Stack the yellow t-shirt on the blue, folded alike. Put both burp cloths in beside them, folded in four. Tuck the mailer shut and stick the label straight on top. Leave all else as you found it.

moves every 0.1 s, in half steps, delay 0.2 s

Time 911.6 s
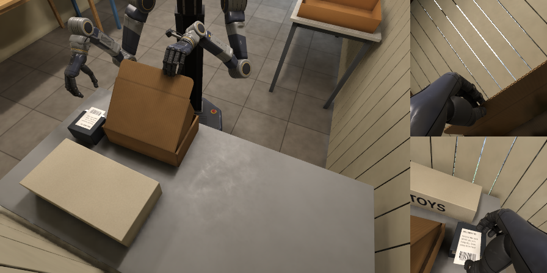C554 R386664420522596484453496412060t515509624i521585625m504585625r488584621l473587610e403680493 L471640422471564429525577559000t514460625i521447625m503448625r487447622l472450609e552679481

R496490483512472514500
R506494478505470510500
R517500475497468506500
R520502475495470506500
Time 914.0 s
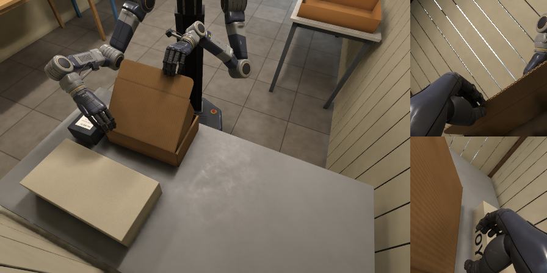C554 R416674382517598489578480441060t515509624i521585625m504585625r488584621l473587610e401659469 L471640422471564429525577559000t515460625i521447625m503448625r488447622l472450609e552679481

R556526467493472493500
R537514480496484496500
hold
R500498503500500500500
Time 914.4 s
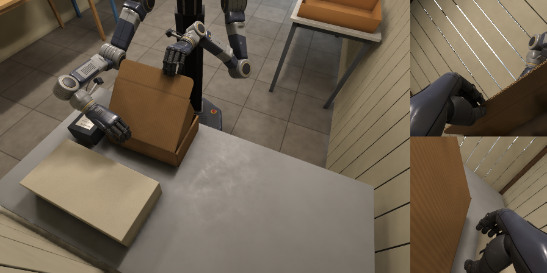C554 R428679375523597489587474458060t515509624i521585625m504585625r488584621l473587610e406653462 L471640422471564429525577559000t515460625i521447625m503448625r488447622l473450608e552679481

R499498504
R501500501
R504510501500498500500
R510522501
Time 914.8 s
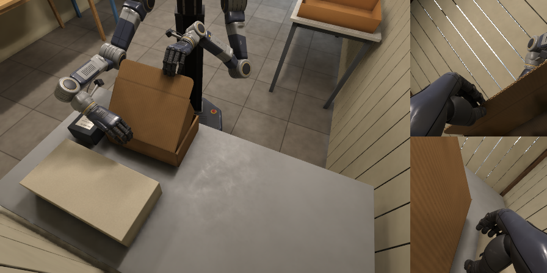C554 R428679375523597489587474458060t515509624i521585625m504585625r488584621l473587610e406652462 L471640422471564429525577559000t515460625i521447625m503447625r488447622l472450609e552679481

R511528502500498500500
R511528502499496501500
R511528499
R513530501500498500500
